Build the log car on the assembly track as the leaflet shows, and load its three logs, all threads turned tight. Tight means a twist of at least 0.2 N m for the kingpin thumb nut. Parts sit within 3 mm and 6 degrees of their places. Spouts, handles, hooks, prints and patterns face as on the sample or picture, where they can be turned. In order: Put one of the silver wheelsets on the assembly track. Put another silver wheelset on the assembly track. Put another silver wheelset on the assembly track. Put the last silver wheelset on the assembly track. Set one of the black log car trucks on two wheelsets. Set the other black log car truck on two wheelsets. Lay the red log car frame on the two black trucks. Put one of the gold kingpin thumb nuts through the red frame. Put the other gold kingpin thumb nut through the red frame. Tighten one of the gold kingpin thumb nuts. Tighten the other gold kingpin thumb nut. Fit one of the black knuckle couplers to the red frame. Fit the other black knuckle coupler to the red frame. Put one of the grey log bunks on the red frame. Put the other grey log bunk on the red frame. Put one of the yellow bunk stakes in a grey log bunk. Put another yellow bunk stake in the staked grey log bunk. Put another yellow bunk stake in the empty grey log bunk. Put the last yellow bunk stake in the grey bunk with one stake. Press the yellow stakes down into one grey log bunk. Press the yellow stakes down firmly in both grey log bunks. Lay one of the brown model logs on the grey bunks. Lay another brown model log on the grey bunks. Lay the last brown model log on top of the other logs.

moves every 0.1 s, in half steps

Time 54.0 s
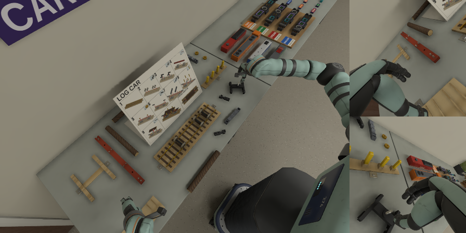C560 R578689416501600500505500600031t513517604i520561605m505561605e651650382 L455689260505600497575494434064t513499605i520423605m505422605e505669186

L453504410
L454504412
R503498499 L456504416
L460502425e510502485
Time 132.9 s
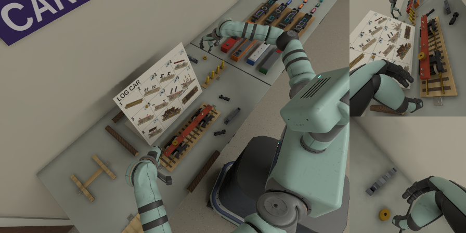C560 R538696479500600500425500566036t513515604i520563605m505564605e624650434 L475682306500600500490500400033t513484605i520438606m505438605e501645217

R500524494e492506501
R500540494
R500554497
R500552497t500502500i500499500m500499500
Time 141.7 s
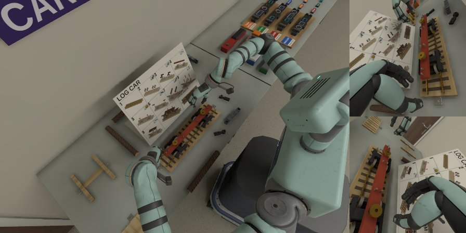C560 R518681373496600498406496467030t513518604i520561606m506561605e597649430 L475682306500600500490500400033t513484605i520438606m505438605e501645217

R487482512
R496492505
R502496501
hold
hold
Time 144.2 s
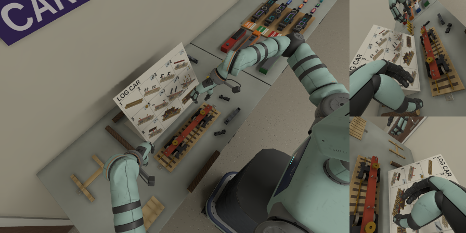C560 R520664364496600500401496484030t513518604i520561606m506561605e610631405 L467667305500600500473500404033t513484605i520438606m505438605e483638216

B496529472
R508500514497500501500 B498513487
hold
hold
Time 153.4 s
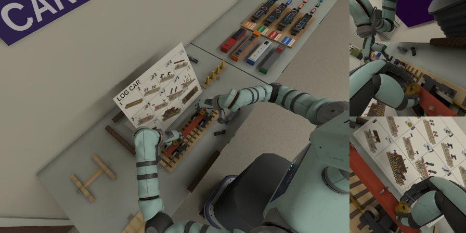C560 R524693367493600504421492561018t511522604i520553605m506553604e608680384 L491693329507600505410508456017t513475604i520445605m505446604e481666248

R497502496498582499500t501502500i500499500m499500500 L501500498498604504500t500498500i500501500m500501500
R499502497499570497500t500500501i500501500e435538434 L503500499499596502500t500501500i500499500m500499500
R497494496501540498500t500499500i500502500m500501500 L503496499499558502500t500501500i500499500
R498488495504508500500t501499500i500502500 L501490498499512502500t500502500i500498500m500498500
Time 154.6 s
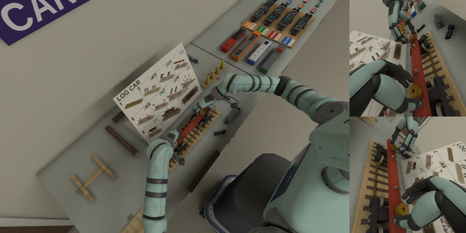C560 R524692366492600498405492469033t512517604i520562605m505562605e617675389 L491692329501600508482509402032t513483604i520438605m505438605e481669234

R500498500500388500500e459484501 L501496498503388499500e505512494
R500496500500388500500 L501496498502388501500
R501498503502388501500 L500498500502388501500
R501498503502388501500t500501500i500499500m500499500 L502498501500388500500t500498500i500502500m500502500
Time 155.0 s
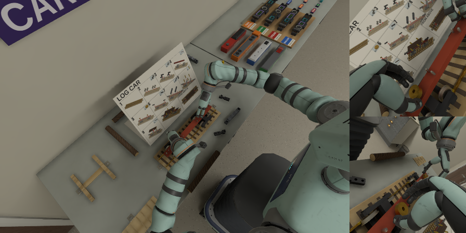C560 R524692367496600493461492408033t512517604i520562605m505562605e605670389 L491692329495600508562509422032t513483604i520438605m505438606e482671238

R500498500503388499500t500505500i500495500m500496500 L504498500498396499500t500495500i500505500m500506500
R501498498504392497500 L505498498496410498500
R502498496504428497500i500495500m500496500 L505498498498442499500t500498500i500505500m500506500e509488557
R502496496503472499500t500503500i500496500m500496500 L504498497497478501500i500501500m500501499
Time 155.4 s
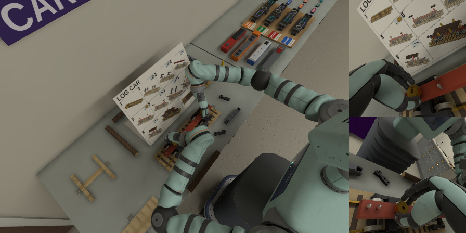C560 R524693367501600493523493403024t513521604i520557605m505558605e587658385 L491692329494600504593507464023t512479604i520443605m505444606e485672254

R505498496t500503500i500497500m500496500 Lt501494499i499503500m500503499e495486506
Rt500501500i500499500m500501500 L504498497498500499500t501487497i499506499m500505498
R503496499t501506498i500498499m500499499 Lt501484495i499508497m500508497
R500496500500504500500t501508498i499497499m500498499 L500496500500502500500t501486496i499507498
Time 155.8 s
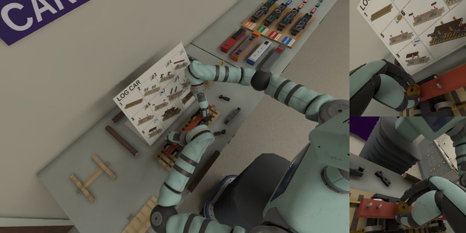C560 R524692367501600494525494403020t513523604i520554605m505556604e586658385 L491693329494600503594507466018t513476604i520445605m505446605e484670255

R501498498500534500500t501505499i500499500m500499500 L500496500501524503500t501485496i499508498m500508497
R502500496499574502500t500505499i499496499m500497499e560550516 L501498498501552503500i499507498
R504502497499596502500t500507499i499495499 L502500496501572503500
R504502497497602501500t501509498m500496499 L501500498502584501500t501486496i499506498m500506498
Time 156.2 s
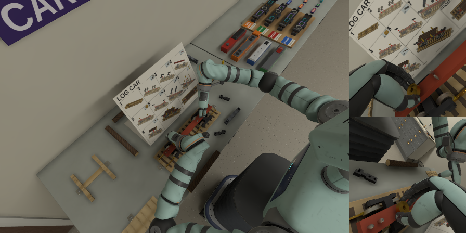C560 R524693367497600494469494405018t512523604i520554605m505555604e598666388 L491693329494600505572508431017t513476604i520446605m505447605e483672246

R500500496497602501500t502511497i499495499m500496499 L499500497502592501500t500487496e490496425
R500500496497602501500t503513497m500495499e573538502 L498500499503596499500
R500500496496602503500t503515496i499494498 L500500500501598498500t500488497i499506499
R499500497496602503500e546522499 L501500498501598498500i499505499
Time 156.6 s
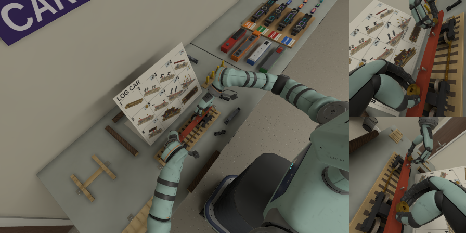C560 R524693366493600497412492454017t512524604i519553605m505554605e614673389 L491693329499600508508508401018t513476604i520446605m506446605e481669233

R499500497497600501500t503514496 L501500498503600499500e496492503
R499500497500600500500e500514491 L500500500503602499500t501489497m499506498
R499500497500600500500 L500500500500602500500
R497500496499598502500t502512496i500495498 L500500500499602502500t500490497m500505498
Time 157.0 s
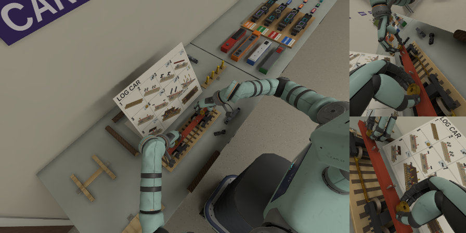C560 R524693366492600501404492527017t512524604i520553605m505555605e615676388 L491693329504600507436508423018t513476604i520445605m505447605e480667237

R497500496502594501500e437520474 L500500500499602502500
R497500496500592500500 L500502500497602501500
R499500497499584497500t503513497m500494498 L501502498497602501500t500489497
R502502496498574495500e436516458 L501502498497600501500t500488497i499506498m500506498
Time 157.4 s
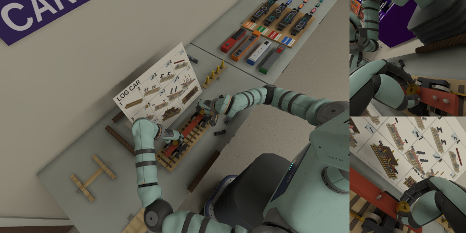C560 R524693367496600504441494580017t512525604i521553604m505555605e601680381 L491693329507600502401508489018t513476604i520445605m505446605e481660256

R500502496499546497500 L501502498497568501500m499507498
R500502496503516499500t504513496i498493498 L501500498499526502500t500487496
L502502496499506502500i499507498m500508497
hold
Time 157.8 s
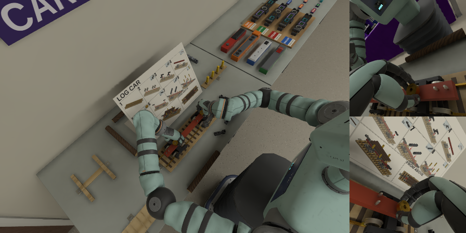C560 R524693366496600506452493588017t512525604i520554604m505555605e596681377 L491693329507600500401507510017t513476604i520445605m505446605e483656265

Rt503510497i499494499m500494498 Lt500489497i499506499m500506498
R501498498t501504499i500498499m500497499e499492506 L501500498t500495499i500502499m500503499
R501496498t499500500i501500500m500501500e498484512 L501496498t500501500i500499500m499500500
R499494497500500500500t500499500i500501500e498482512 L501496498i500499500m500499500
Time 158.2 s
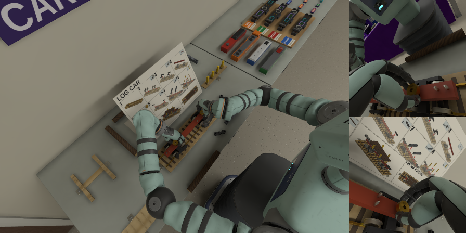C560 R524693367497600506452493588019t512524604i520554605m505556605e596679379 L491693329507600500401507511019t513477604i520445605m505446605e483656265

R499492497502498501500t500499500i500502500m500502500e499484511 L501494498500496500500t500502500i500498500m500498500
R501490498504472502500t500498500i500503500m500502500e522492518 L501492498500462500500t500502500i500498500m500498500
R502490496504436502500t500496500i500504500m500504500e554500526 L502492496501418498500t500504500i500495500m500495500
R504490497503408504500e577496534 L503494495504396497500t500504500m500495500e487550405
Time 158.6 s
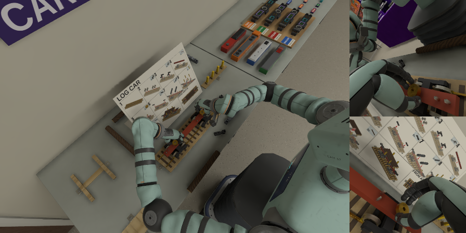C560 R523692366494600505427492568025t512520604i521558605m505559605e601677383 L491692329507600503405507470026t513480604i520440605m505441605e480659257

R505494498501394503500i500502500e587486537 L505494496502390496500t500504500
R504496500500388500500t501498500i500502500 L504496497502390496500
R504498502500386500500i500502500m500501500 L503496499502390496500
R504498502497386501500t501498500i500502500e523488512 L500498500502390496500e501512437
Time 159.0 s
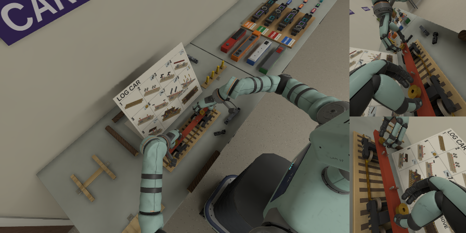C560 R524692366492600501400492500029t513518604i521560605m505561605e616673390 L491692329504600507449508414031t513483604i520439605m505439605e479665236

R502498501497388501500 L500496500503392499500
R500498500500388500500 L501496498503392499500e504506488
R502496501500388500500 L501498498501392498500
R502498501500388500500i499501500e418476488 L501498498500390500500
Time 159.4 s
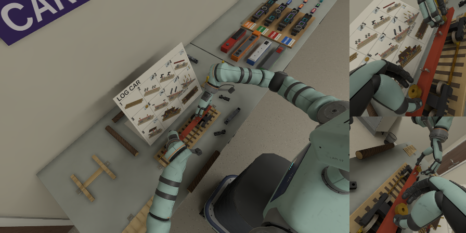C560 R524692366495600494442492419031t513517604i521561605m505562605e610669390 L491692329497600508538509408032t513483604i520439605m505439605e480667233

R501500503502388501500t500501500i499500500m500499500 L500498500501388503500t500499501i500501500m501501500
R500500500503388499500t500504500i500496500m500496500 L502498501499392502500t500496500i500505500m501505500
R501498498504390497500i500497500 L504500497496398498500t500495500
R501498498504426500500i500497500m500496500 L504500497496432498500t500495500i500505500m500505500e518500568
